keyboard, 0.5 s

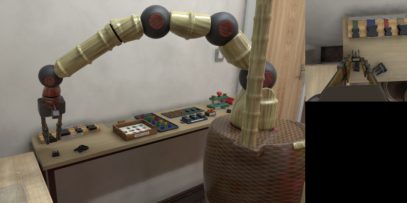R -409 416 937, -18 95 26, 84 1 54, 31. Base. Camera 487, 0 27 96, 100 -1 0

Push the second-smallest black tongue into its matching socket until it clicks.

> a13 f20 w25 x30
